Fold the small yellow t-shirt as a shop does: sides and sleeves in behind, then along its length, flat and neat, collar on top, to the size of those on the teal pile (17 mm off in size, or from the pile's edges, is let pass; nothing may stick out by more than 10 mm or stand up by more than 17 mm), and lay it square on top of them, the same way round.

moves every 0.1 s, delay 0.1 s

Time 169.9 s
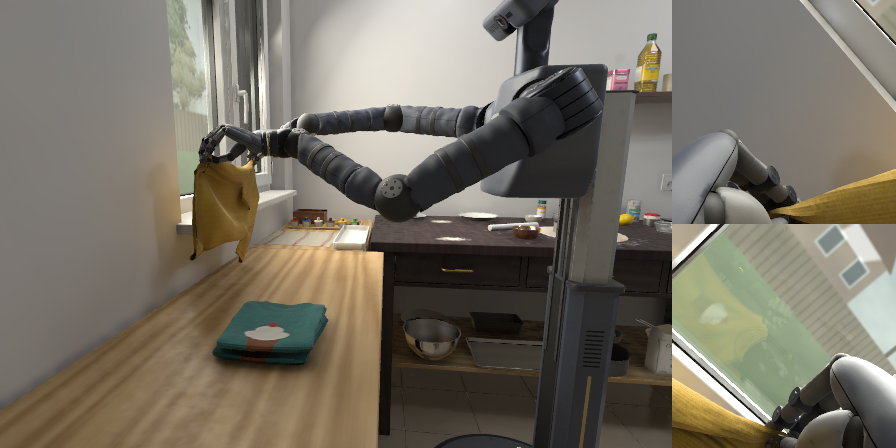C510 R432501569449582526416446508000t515540625i521553626m502548626r487547622l472549609e551466588 L424501479422561486560579510000t515462624i521450626m505451626r487453622l472451609e532520436

hold
R500499500
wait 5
R501501500 L501500500
R502502500 L503502500
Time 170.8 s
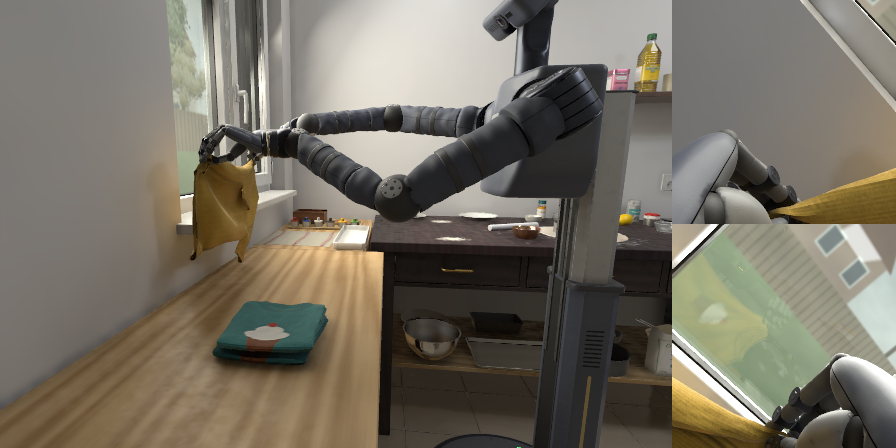C510 R432501569449582526416446508000t515540625i521553626m502548626r487547622l472549609e551466588 L424501479422561486560579510000t515462624i521450626m505451626r487453622l472451609e532520436

R505504500 L505504499500500499500
R507506500500500499500 L507506499
R508509499 L509508498
R510511500499500499500 L511512498499500499500
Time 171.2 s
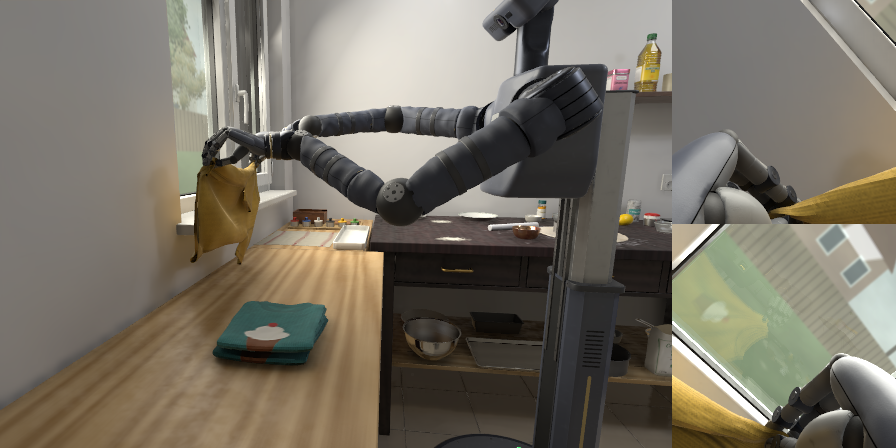C510 R435504569450583526416447508000t515540625i521553626m502548626r487547622l472549609e552467589 L427504479423562486561578510000t515462624i521450626m505451626r487453622l472451609e534523435

R512514500499500498500 L512514498499500498500
R514516500 L514516499
R515518500500500498500e506504508 L515518498500499498500
R515519499500500498500e506502507 L516519498
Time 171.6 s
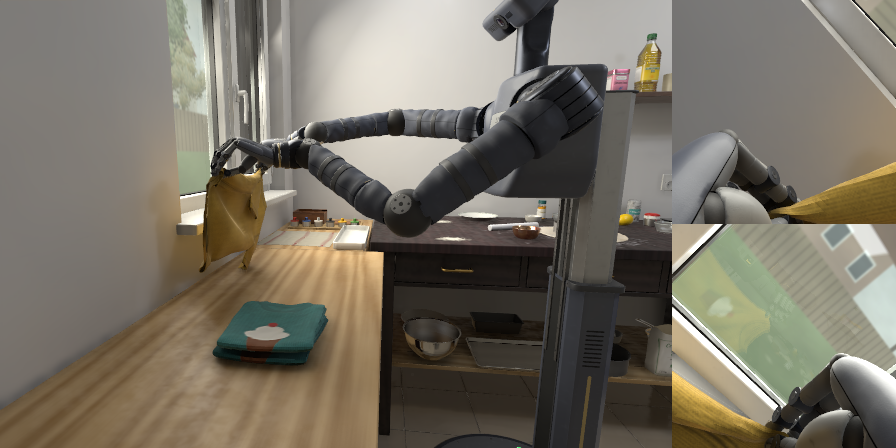C510 R440511568452584525414449508000t515540625i521553626m502548626r487547622l472549609e555470593 L433511478425564485563577510000t515462624i521450626m505451626r487453622l472451609e538528433

R514518499500500498500 L515519498499500498500
R515519499500500498500 L514519497499500497500
R515520498500500498500 L513519498
R514520498 L514520499500500498500
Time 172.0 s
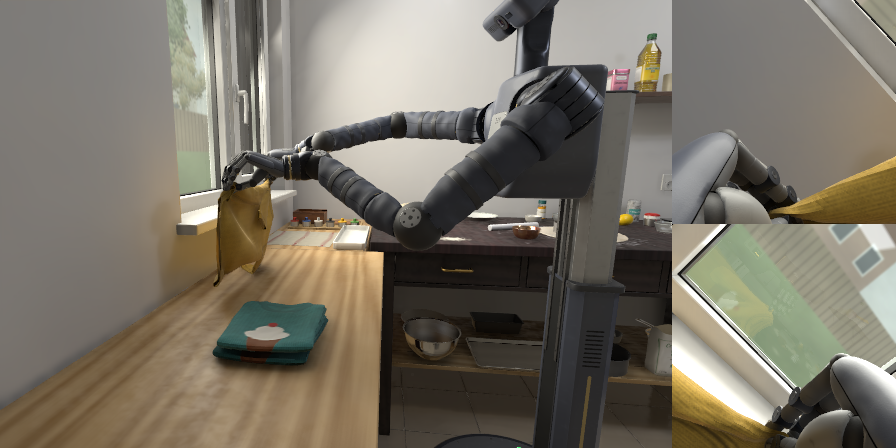C510 R447520568454585525413451508000t515540625i521553626m502548626r487547622l472549609e557472596 L439519477427566484565575510000t515462624i521450626m505451626r487453622l472451609e542534430

R514520498500500498500 L514520498500500497500
R514520499 L513520497499500497500
R514520499500501498500 L513520498499500497500
R514520498e503506503 L512520498e509507494
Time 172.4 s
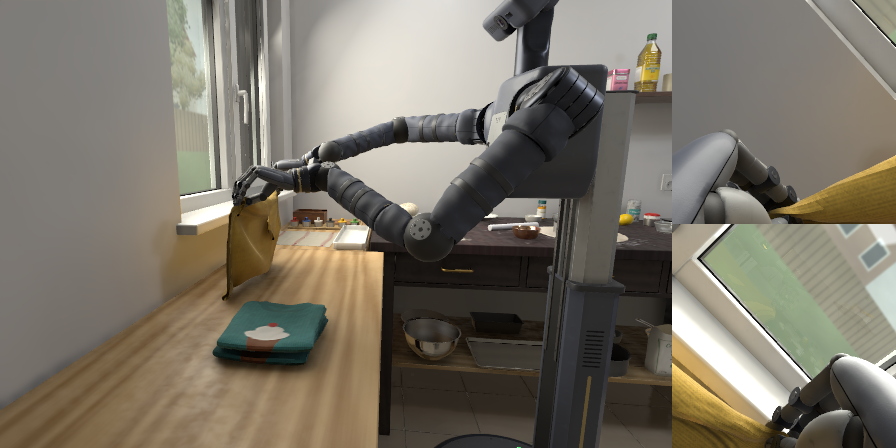C510 R453529567457586525412453509000t515540625i521553626m502548626r487547622l472549609e559476598 L445528476429569484569572509000t515462624i521450626m505451626r487453622l472451609e547539428

R514520498499500498500 L512520498500500497500e509507493
R514521498 L512521498499500497500
R514521498500501498500 L512521498499500497500
R514521498 L512521498500500497500
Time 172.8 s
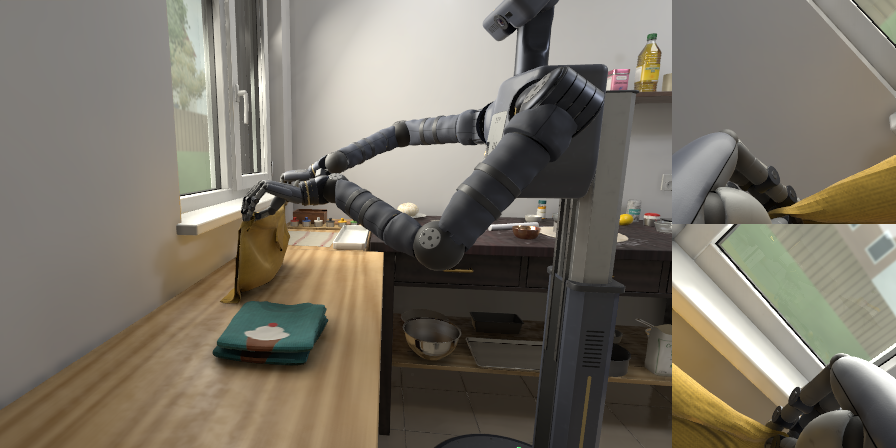C510 R459538566459588525411455509000t515540625i521553626m502548626r487547622l472549609e561480600 L450537475432571483571570508000t515462624i521450626m505451626r487453622l472451609e552542426

R513521498500500499500 L511520498500500497500
R512521498500500498500 L510520499499500497500
R511518499e502506501 L508518499499500497500
R509515499e502504501 L507516499500500497500
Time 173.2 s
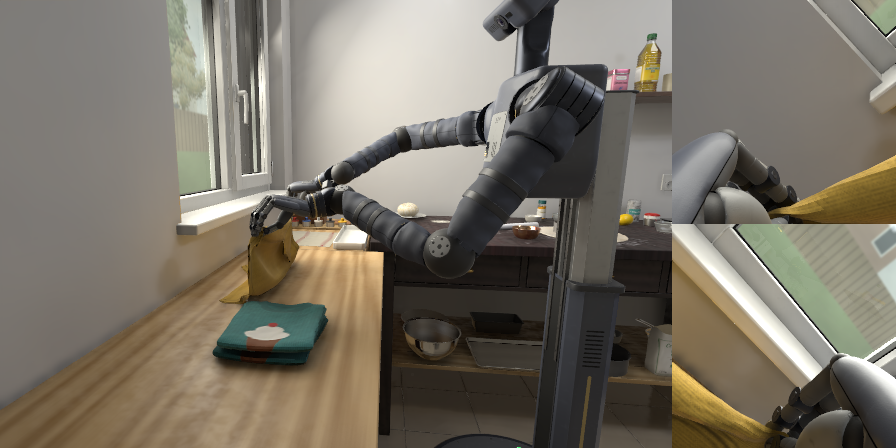C510 R464546566461588525410457510000t515540625i521553626m502548626r487547622l472549609e562484601 L455546474435574482574567508000t515462624i521450626m505451626r487453622l472451609e556545424

R507512499500500499500e500503500 L506512499500500498500
R506510499 L505510499500500498500
R504506500 L502506499
R502503500 L501503499
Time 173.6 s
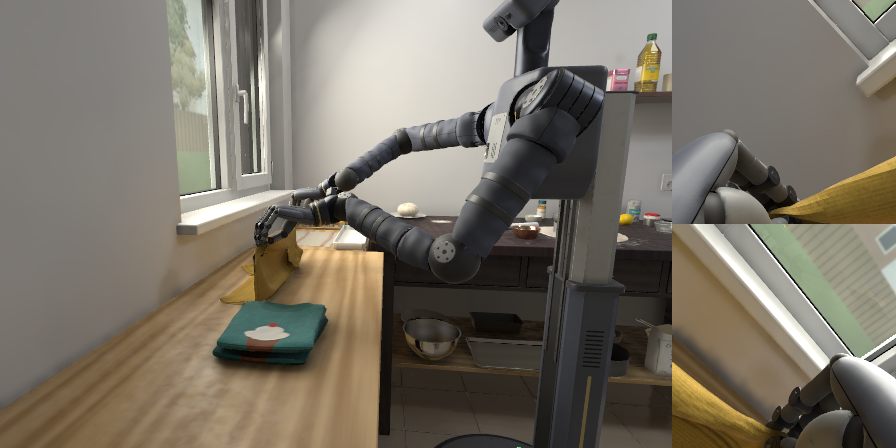C510 R467551565461589525410458510000t515540625i521553626m502548626r487547622l472549609e562485601 L457550474437576483576565508000t515462624i521450626m505451626r487453622l472451609e557547424

R501501500
hold
R500500500500501500500
hold
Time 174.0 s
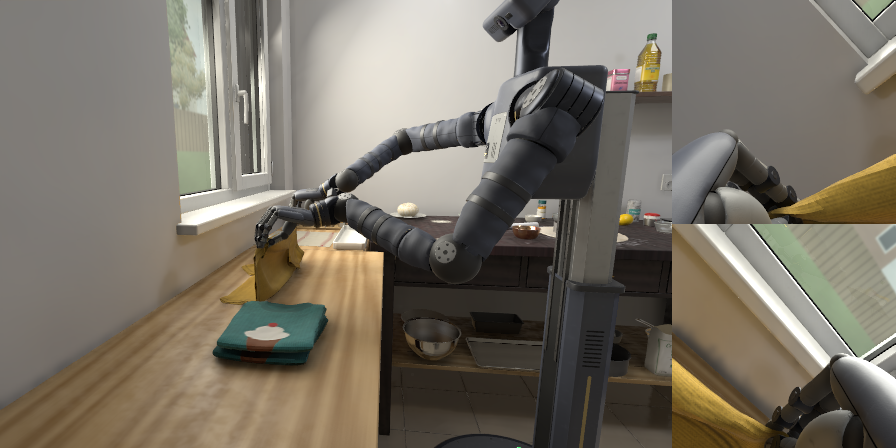C510 R467551565462589525410458510000t515540625i521553626m502548626r487547622l472549609e562485601 L457551474437576482576564508000t515462624i521450626m505451626r487453622l472451609e558547424

hold
hold
hold
hold
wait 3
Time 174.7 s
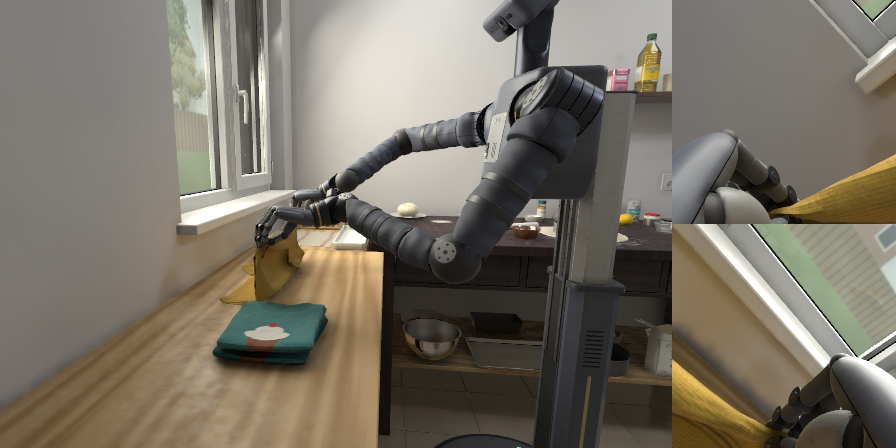C510 R467551565462589525410458510000t515540625i521553626m502548626r487547622l472549609e562486601 L457551474437576482576564508000t515462624i521450626m505451626r487453622l472451609e557547424

R501499500 L501500500
R503499499 L502500500
R505500499 L504500500
R507500499 L505500499499500499500
R509500499 L507500499
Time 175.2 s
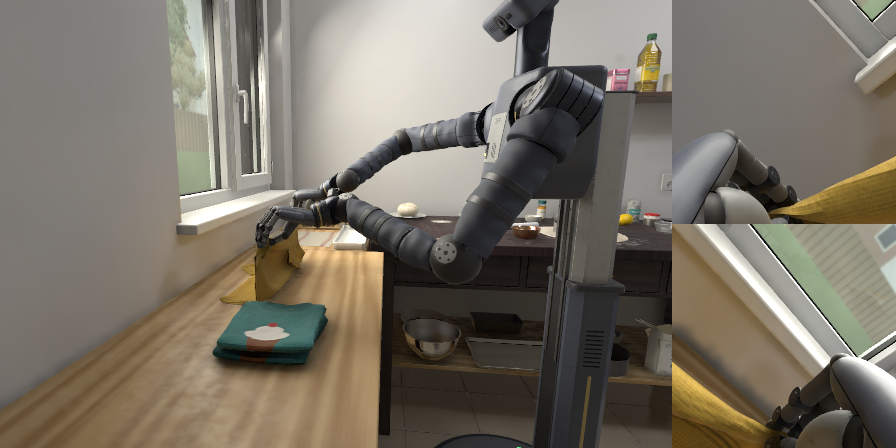C510 R468551565462589525410458511000t515540625i521553626m502548626r487547622l472549609e563486602 L458551474438576482576564508000t515462624i521450626m505451626r487453622l472451609e558547423

R510500499 L509500498
R513501498 L511501498500500499500
R515502498 L511501498
R516504498 L512503498500500499500
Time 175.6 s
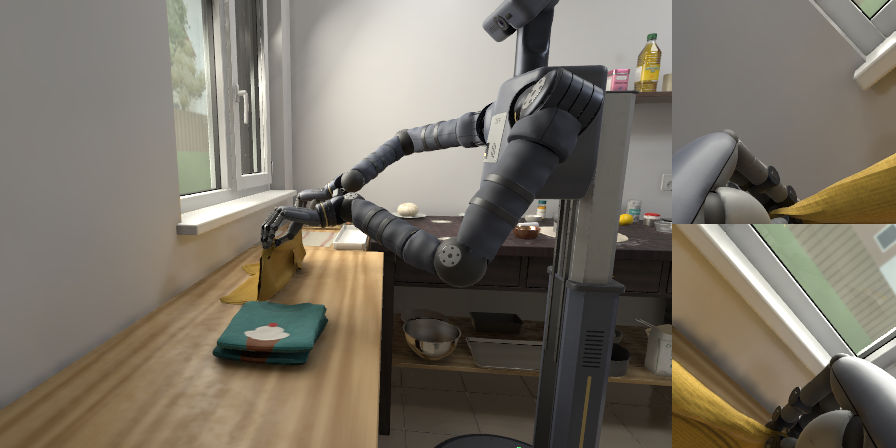C510 R473551564462589526410458510000t515540625i521553626m502548626r487547622l472549609e566486604 L462551473439577482577563508000t515462624i521450626m505451626r487453622l472451609e561549422

R515506498e506502504 L513506498500500498500
R515509498e505503503 L513508498
R515510498500501500500e503502502 L513510498500501498500
R516512498 L513512498
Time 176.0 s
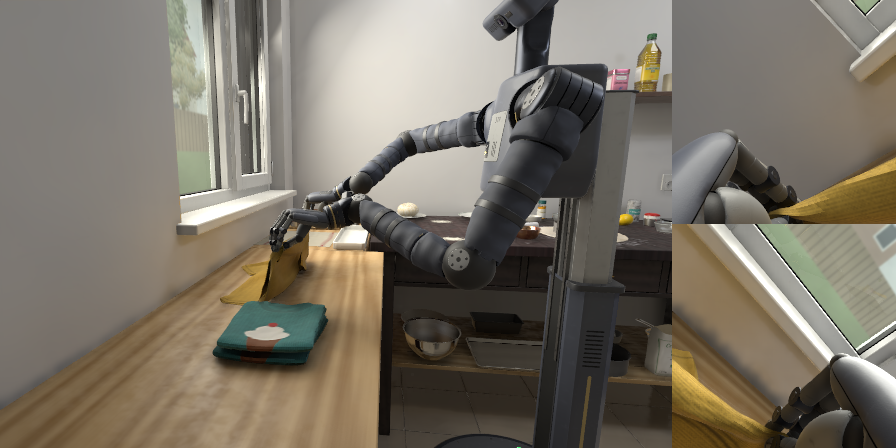C510 R480554564462589526410458511000t515540625i521553626m502548626r487547622l472549609e568487605 L467554472440578482578562508000t515462624i521450626m505451626r487453622l472451609e565550420

R515511498500501500500 L512512498499500498500
R514512498 L512511499499500498500
R513512499 L511511499
R513513499 L511512498499501499500
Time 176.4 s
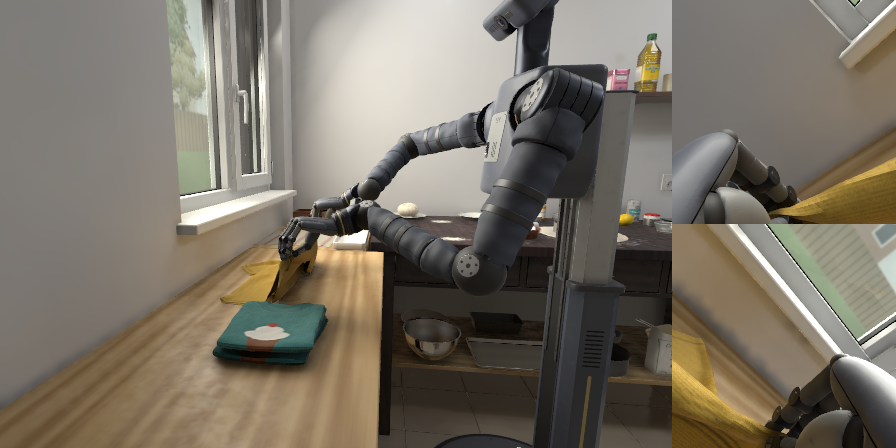C510 R486559563462589526410458512000t515540625i521553626m502548626r487547622l472549609e570490606 L473559472442580482580560506000t515462624i521450626m505451626r487453622l472451609e569552418

R513512498 L511512498499501498500
R513512498 L511512498499501498500
R512513499500500501500 L510511498499501498500
R512514499 L510512499
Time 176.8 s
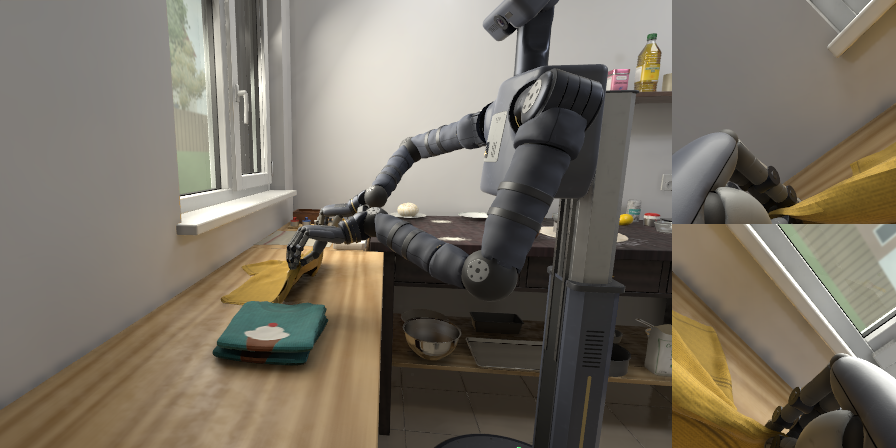C510 R491565562462589526410458512000t515540625i521553626m502548626r487547622l472549609e572494606 L477564471444581481581558505000t515462624i521450626m505451626r487453622l472451609e572553416

R512513498 L511512499499501499500
R513513498e501505499 L511512498499502498500
R513513498500500501500 L511512498
R513512498 L511512498500501498500
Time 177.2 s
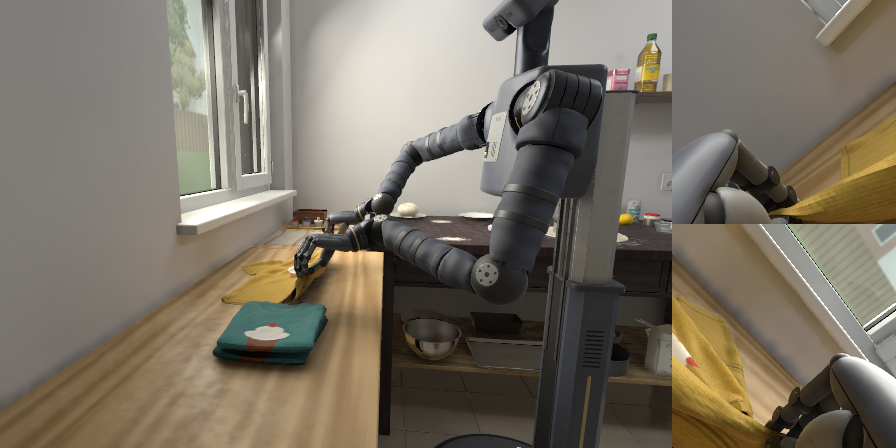C510 R497571561461588526410457512000t515540625i521553626m502548626r487547622l472549609e573497606 L482569470445582481583556502000t515462624i521450626m505451626r487453622l472451609e576554413

R513513498500500501500 L511512498500501498500
R513513499 L511512499
R513513498500500501500 L511512499499501499500
R513513498 L511513498499502498500
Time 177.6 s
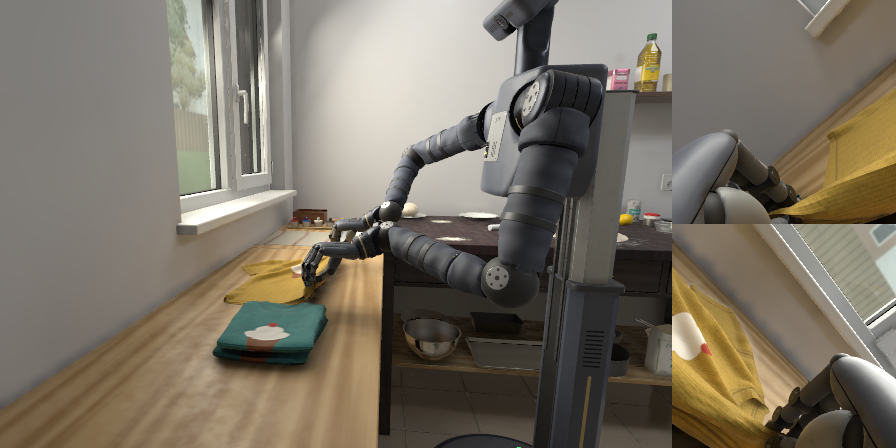C510 R502576561460588526411456512000t515540625i521553626m502548626r487547622l472549609e574501606 L487575470447583482584554501000t515462624i521450626m505451626r487453622l472451609e580555411

R513512498501500501500 L511512498
R511510499e500506498 L510510498500501498500
R510509499500500501500e499505498 L509509499e503500494
R507508499 L506507499500501499500e502499495
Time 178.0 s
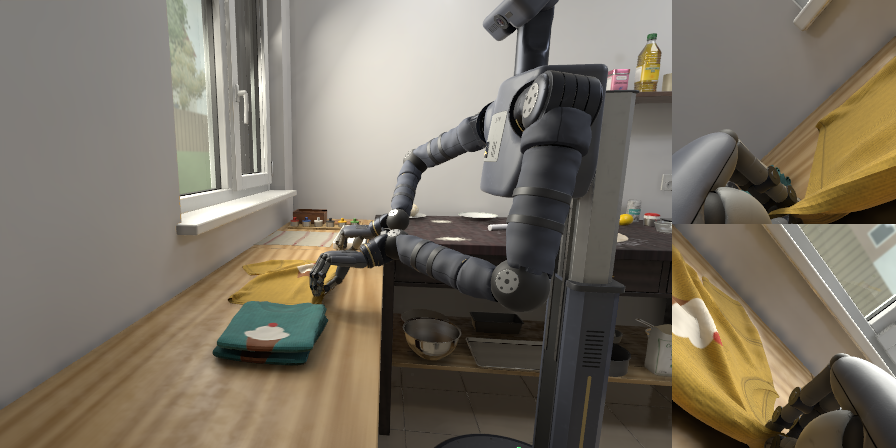C510 R507581560458587527412454511000t515540625i521553626m502548626r487547622l472549609e575504605 L491580469448584483585552499000t515462624i521450626m505451626r487453622l472451609e583555409

R506506499 L505506499e503499497
R504504500 L504504499
R503502500
L501501500
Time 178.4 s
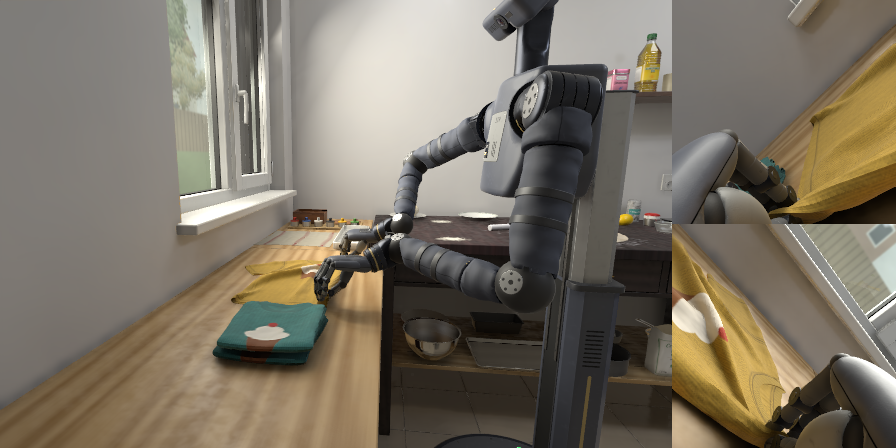C510 R510583560458587526412454512000t515540625i521553626m502548626r487547622l472549609e575505605 L493582469449584483585552499000t515462624i521450626m505451626r487453622l472451609e584555408

hold
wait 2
Rt505539479i497476489 L500499500t505462480
R500500500500500501500t503528486i498485493m502496496r500507501l499506501 Lt504473487i498513493m500504496r499493501l499494501
R500499500t501501497i499505499m501513500r499516501l498515502 L500499500t501499498i500493500m499485501r499483502l497483502
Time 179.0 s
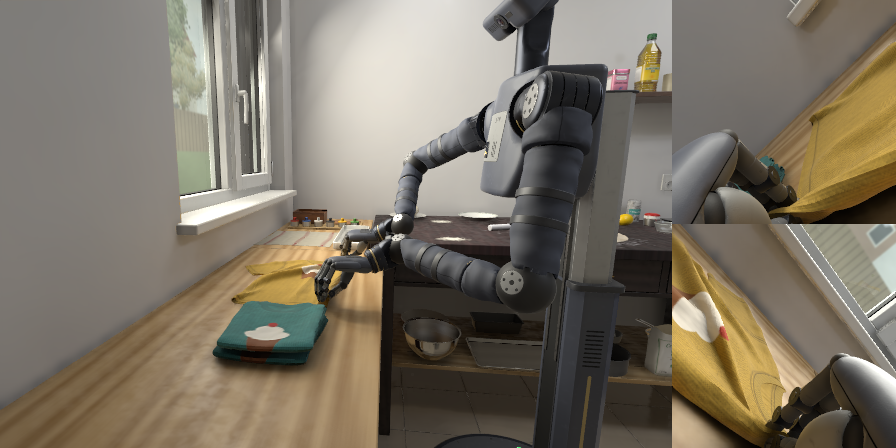C510 R510583560458587526412454512000t515540625i522553627m502548626r487547622l472550609e575505605 L493582469449584483585552499000t515462624i521450626m504451626r487453622l472451609e584555408

Rt500478500i500519500m499528501r499524500l500526500 L500498500t500520500i500478500m499472501r500473501l500474500
R500498500t501473500i501522499m501523500r500523499l501523499 Lt501525501i501475499m500478500r500481500
Rt500476501i501520499m501515499r501514499 Lt501522501i500479499m501487498r501491498
R500499500t500489500i500509499m502506499r501508499l501507499 L500499499t500509500i500491499m501495498r501493499l501493499
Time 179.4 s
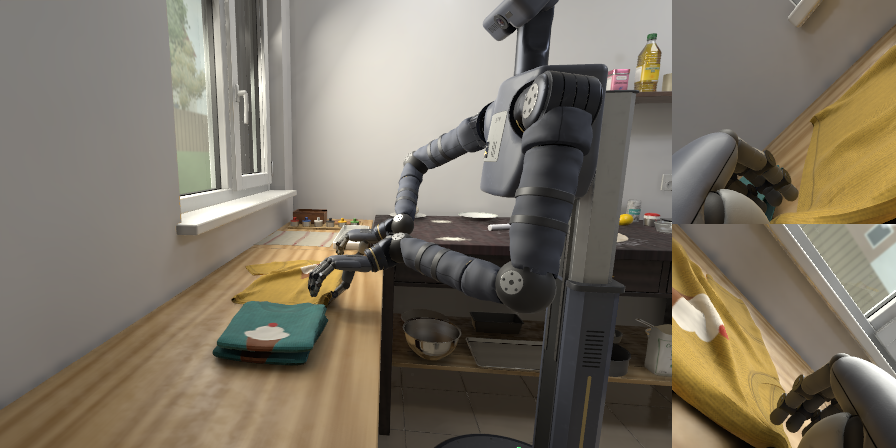C510 R510583560457586526413453512035t515523624i521573626m503573626r487573622l471576610e576505605 L493581469449584483586552499038t515480624i521427625m504426626r487428623l472425610e584555408

R501500500t500492501i500502500 Lt500502500i500498500
Rt500493500m500501500 L500499500t500499500m500499500
Rt500493500
hold
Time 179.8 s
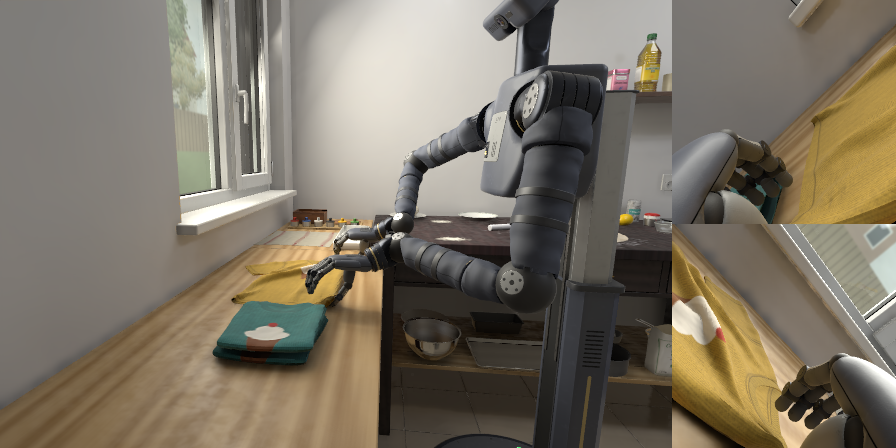C510 R510582560457586526412453512045t515518624i521577625m504577625r487578621l472580609e576505605 L493581469449584483586552498047t515484624i521422625m504423625r488422622l472420609e584555408

Li500501500
Rt501494501
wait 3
R502502500 L501500500
R503502500 L502500500
R505501500 L503499499
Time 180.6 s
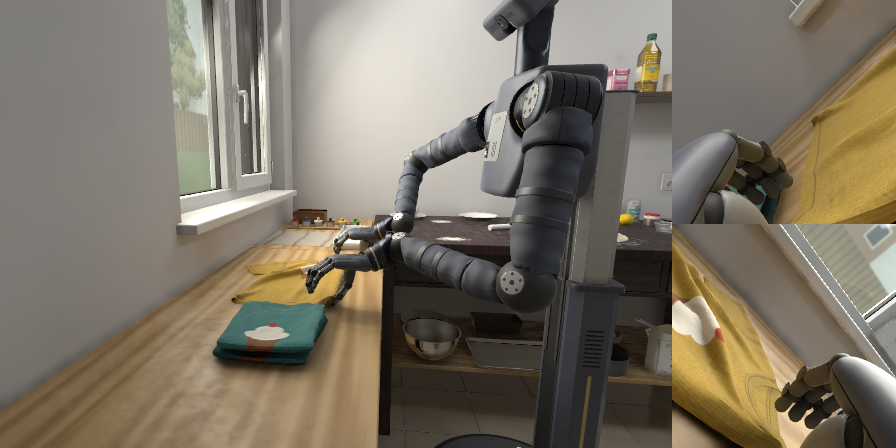C510 R510582560457586526413453512046t515517624i521577626m504577625r487578621l472580609e576505605 L494581469449584483586552499046t515484624i521423625m504423625r488422622l472420609e584555408

R506500500500500499500 L505498499
R507498499 L506496498
R508496499500500499500 L507495498
R508494500500500498500t500498500 L508493498
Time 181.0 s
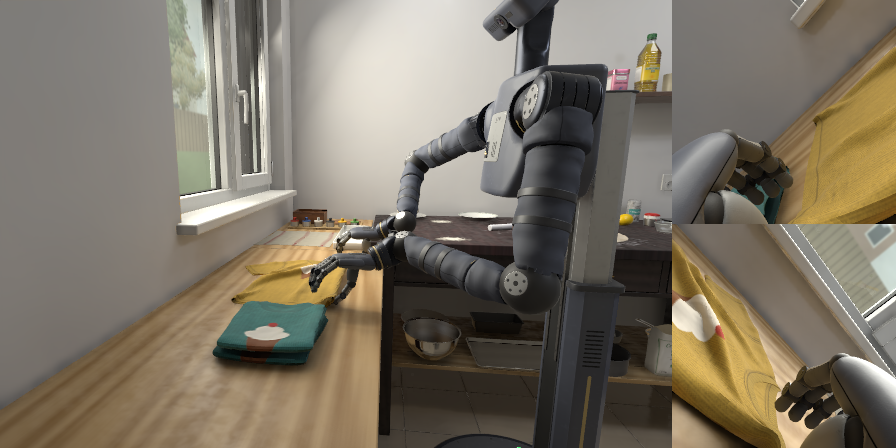C510 R513581559458587526412454512050t516512625i521577626m504577625r487578621l472580609e577504606 L496580468449584483586552499046t515484624i521423625m504423625r488422622l472420609e585555407

R507491501500500498500t500503500 L508491498
R504488501499500497500t500504500 L507489499
R501487501499500495500t499504500 L505487499500500499500
R499484502499500493500 L504484500500500498500
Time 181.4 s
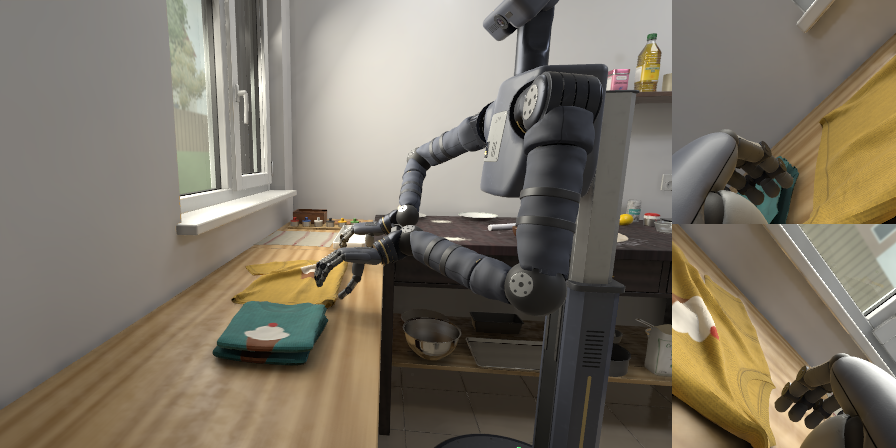C510 R515576560463589526410459512047t515515625i521577626m504577625r487578621l472580609e579501609 L499575467449584483586551498046t515484624i521423625m504423625r488422622l472420609e587555405

R498482501499500491500e500481506 L503481500
R498481502499500491500t500501500e499481504 L502480501500500498500
R499481501499500491500e501482505 L501480501500500498500
R498481501499500491500e501483504 L500481502500500498500
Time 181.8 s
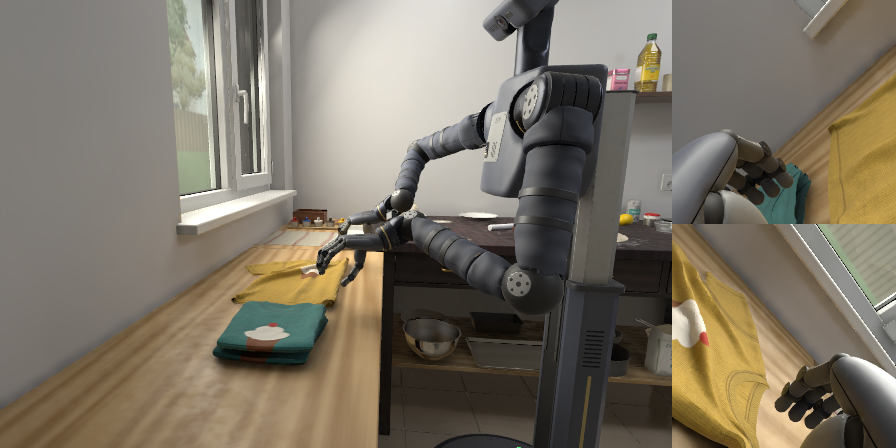C510 R515569561475594524405471513046t515516625i521577626m504577625r487578621l472580609e580493611 L500567468452586483587549498046t515484624i521423625m504423625r488422622l472420609e585555406

R496482501499500492500 L499481502500500498500
R493483501499500493500 L498482502500501498500
R490483501499500493500 L498483502500501498500
R487483502499500493500 L497482502
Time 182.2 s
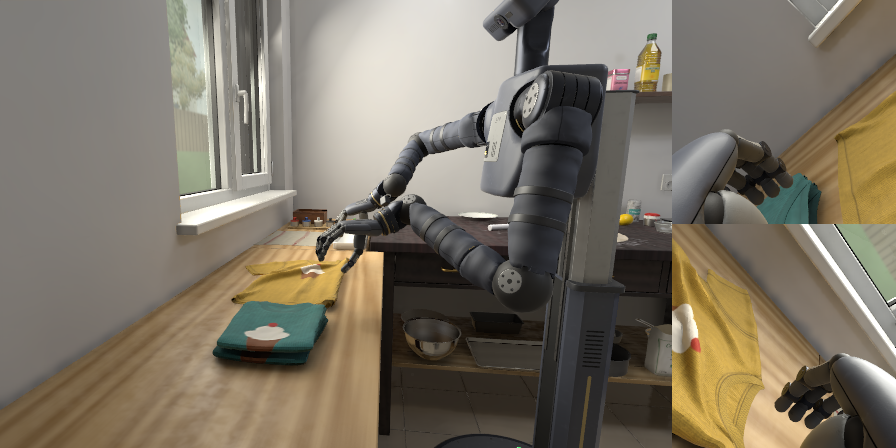C510 R512561561486596523402482513046t515516625i521577626m504577625r487578621l472580609e580487612 L500559469454587484589546498046t515484624i521423625m504423625r488422622l472420609e581554408

R484483502500500494500 L496482503501501498500
R482483503500500494500 L496483503501502498500
R481483502499500494500 L495484503501502498500
R482485502499500496500e491486496 L495486503
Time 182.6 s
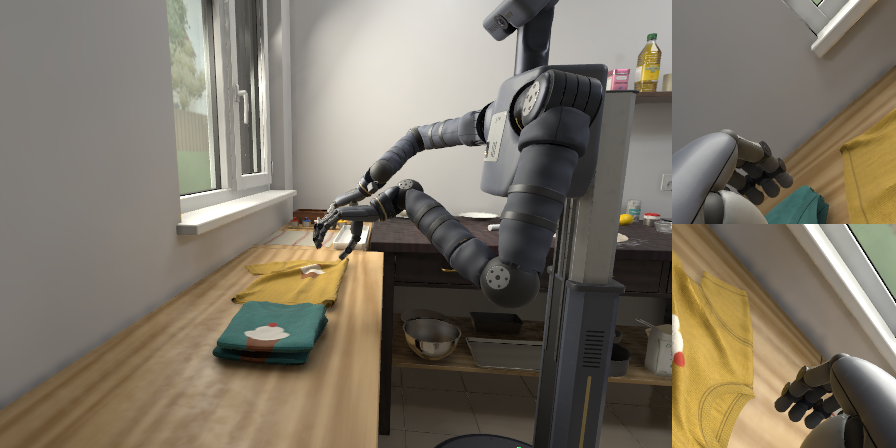C510 R505554562495598522401492513046t515516625i521577626m504577625r487578621l472580609e576482611 L498552470456589486590544496046t515484624i521423625m504423625r488422622l472420609e577554411

R484487502499500497500e492488496 L495487503501501499500
R486490502500500497500 L496490502501501499500
R489492501500500498500 L496492501501501499500
R493495501500500499500 L498495501
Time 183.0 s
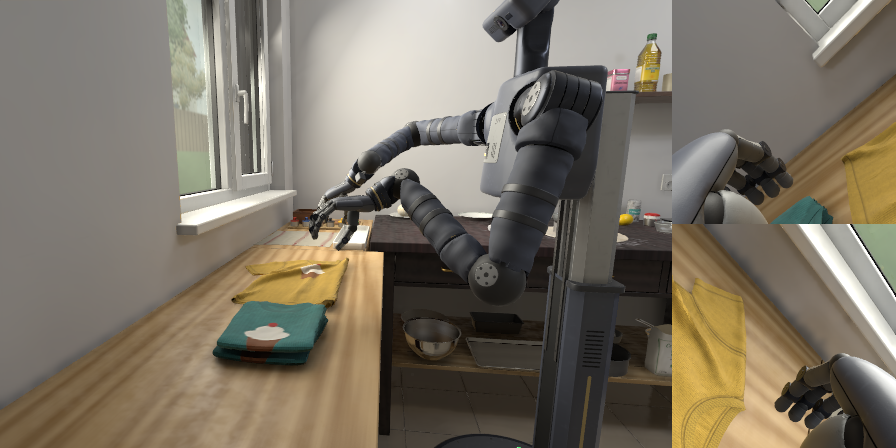C510 R499550563499598521401496513046t515516625i521577626m504577625r487578621l472580609e573478609 L496547471457590487590542495046t515484624i521423625m504423625r488422622l472420609e573553413

R496497501 L499497501
R498499500 L499498501
hold
R500500500
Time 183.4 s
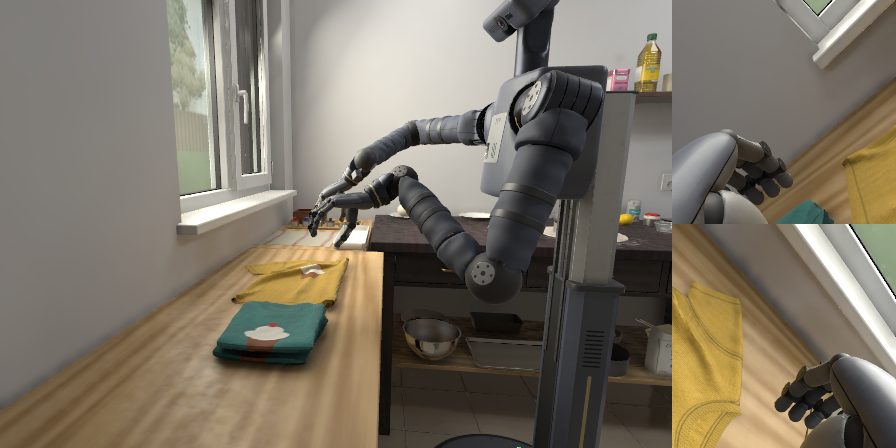C510 R498549563499598521401497513046t515516625i521577626m504577625r487578621l472580609e573477609 L496546471457590488590542495046t515484624i521423625m504423625r488422622l472420609e572553414

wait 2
L499500499
L496498499501499503500
L492494498502498506500
L488492497503497508500e498496494
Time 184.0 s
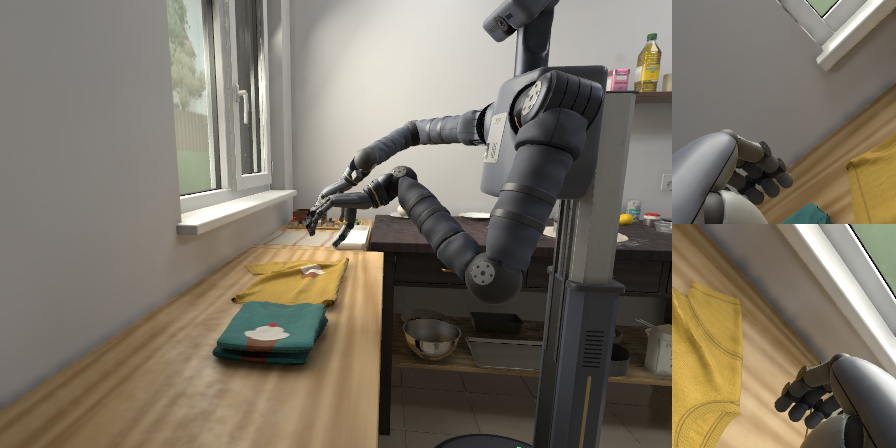C510 R498549563499598521401496513046t515516625i521577626m504577625r487578621l472580609e573477609 L494545471454588488589546497046t515484624i521423625m504423625r488422622l472420609e572553413

L484488497504497511500e496495492
L481485497506497515500e497496491
L479482497507497518500e497497491
L478478497507499520500e495495490
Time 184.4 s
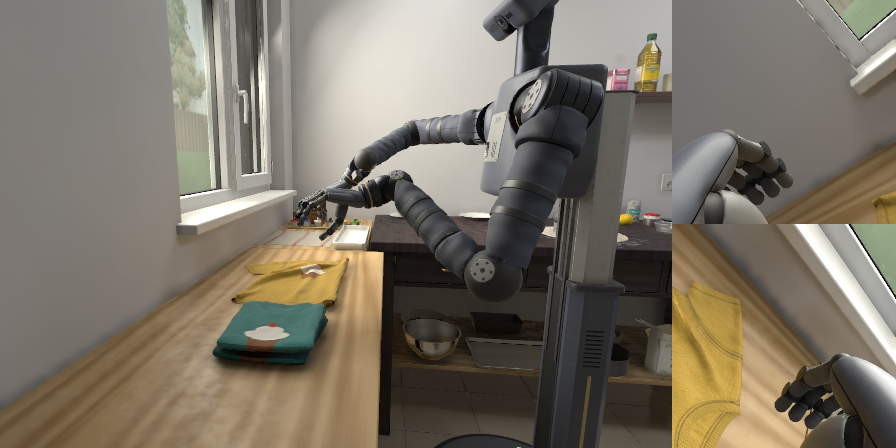C510 R498549563499598521401497513046t515516625i521577626m504577625r487578621l472580609e573477609 L485538470437577493577564506046t515484624i521423625m504423625r488422622l472420609e570551410

L478475499506501521500e494494488
L479473501507504523500e494494488
L482472504506507524500e495493486
L486473509505511524500e494492486
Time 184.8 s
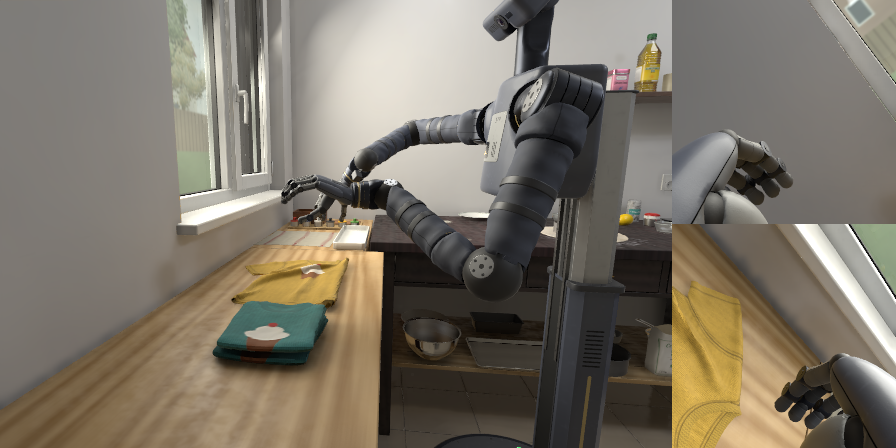C510 R498549563499598521401497513046t515516625i521577626m504577625r487578621l472580609e573477609 L475526471415553503553584510046t515484624i521423625m504423625r488422622l472420609e568548405

L490475515504515523500
L494481520502520520500
L498487525499524517500
L502496530496527513500e490489486
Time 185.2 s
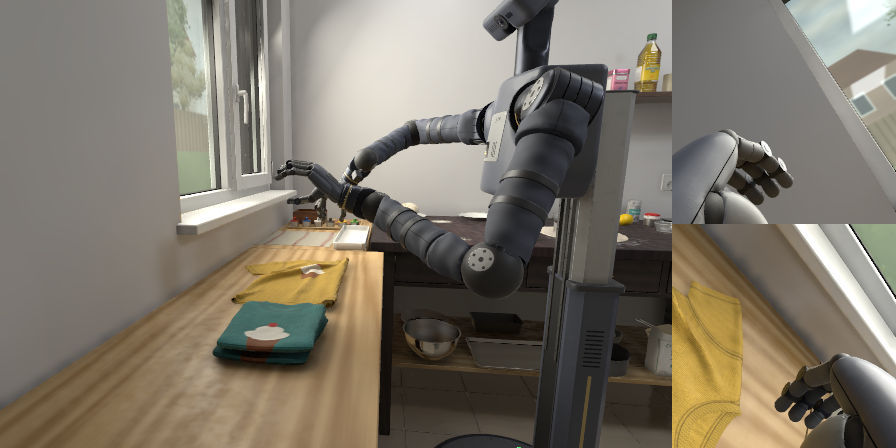C510 R498549563499598521401496513046t515516625i521577626m504577625r487578621l472580609e573477609 L472516480408525530526596501046t515484624i521423625m504423625r488422622l472420609e564544398

L507507534493529507500e490489488
L510517536490531500500e489488490
L512526536487531494500e487487492
L513533533484529488500e484487495
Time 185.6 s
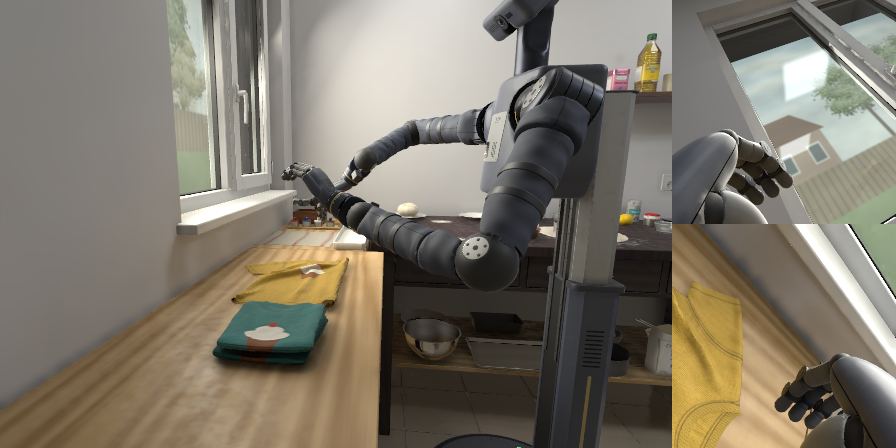C510 R498549563499598521401496513046t515516625i521577626m504577625r487578621l472580609e573477609 L477523497428530563519595477046t515484624i521423625m504423625r488422622l472420609e559539395

L513538529482525484500e482486499
L513539525481520480500e481486502
L511538519479515478500e479485505
L508535511478510477500e479485507
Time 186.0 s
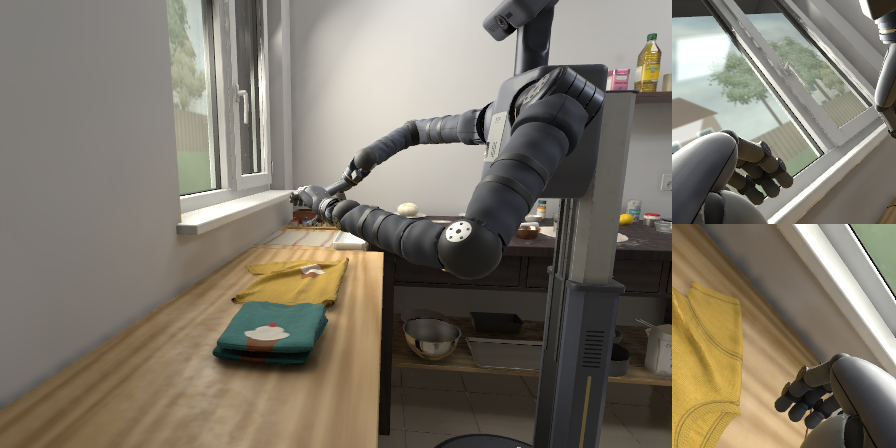C510 R498549563499598521401496513046t515516625i521577626m504577625r487578621l472580609e573477609 L483542508462564567532577444046t515484624i521423625m504423625r488422622l472420609e551534395

L504532504477504477500e479484509
L500529497477498479500e480484510
L495525490477493481500e480484510
L491519484477488484500e481484510
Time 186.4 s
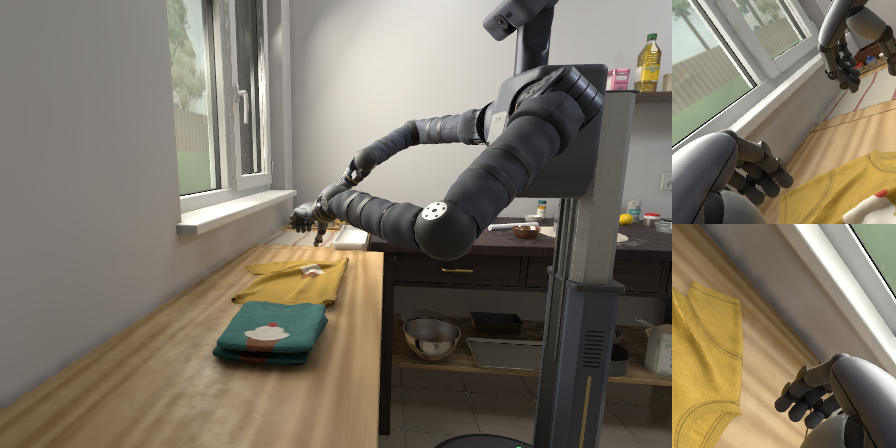C510 R498549563499598521401496513046t515516625i521577626m504577625r487578621l472580609e573477609 L484556506486591540551541425046t515484624i521423625m504423625r488422622l472420609e543527399

L487514479478483487500e483484510
L484509476480480489500e484483509
L483503474483478492500e485483509
L482498473484478496500e487484508
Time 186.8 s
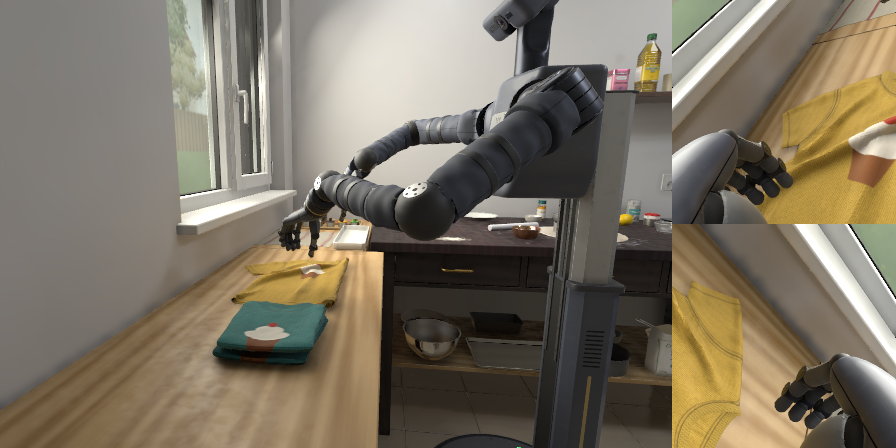C510 R498549563499598521401496513046t515516625i521577626m504577625r487578621l472580609e573477609 L478560495496599509576509436046t515484624i521423625m504423625r488422622l472420609e536520403

L482494473486478498500e489486508
L483491475488478500500e490486507
L485490477490479502500e491487506
L487489479492481503500e492488505
